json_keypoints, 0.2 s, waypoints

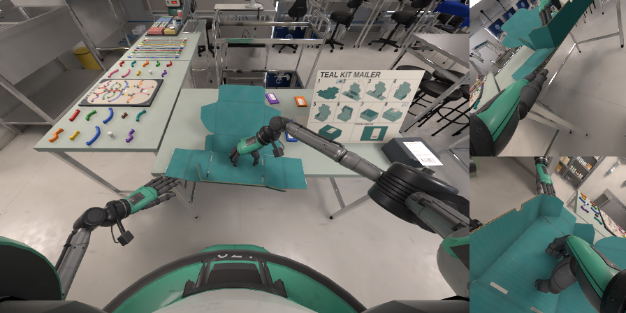R 464 -43 797, -7 2 -100, 1 100 2, 63, tips 16 8 124, 21 85 125, 4 86 125, -12 86 121, -28 88 109. L 313 285 742, 15 -10 -98, -81 56 -18, 30, tips 56 -104 74, 27 -143 97, 4 -153 102, -18 -145 98, -40 -122 85. Base. Head 0 50. Camera 105 0 1342, 59 0 -81, 0 -100 0
{"right": {"points": [471.6, -44.9, 917.2, 463.4, -84.4, 796.8, 463.8, -1.6, 798.1], "thumb": [15.7, 7.5, 124.2], "index": [21.3, 85.2, 125.3], "middle": [4.2, 85.6, 125.0], "ring": [-12.4, 85.9, 121.2], "little": [-27.7, 88.1, 109.1]}, "left": {"points": [295.9, 297.4, 860.3, 293.2, 298.8, 737.8, 333.4, 271.1, 746.6], "thumb": [55.8, -103.7, 74.4], "index": [26.8, -143.3, 96.8], "middle": [3.9, -153.3, 102.0], "ring": [-17.6, -144.7, 97.8], "little": [-40.1, -122.3, 85.1]}, "base": [0.0, 0.0, 0.000], "head": [-0.001, 0.873]}

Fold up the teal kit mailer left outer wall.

{"right": {"points": [471.9, -44.5, 906.7, 462.1, -89.0, 787.3, 463.0, -1.3, 786.8], "thumb": [16.7, 6.0, 124.2], "middle": [2.2, 92.6, 127.9], "ring": [-12.5, 85.7, 121.2]}, "left": {"points": [319.2, 304.3, 884.8, 318.9, 304.2, 762.3, 355.7, 272.5, 772.2], "thumb": [56.2, -103.7, 74.3], "index": [27.0, -143.5, 96.5], "middle": [3.9, -153.2, 102.1], "ring": [-17.7, -145.0, 97.4], "little": [-39.7, -121.7, 85.7]}, "base": [0.0, -0.1, 0.000]}
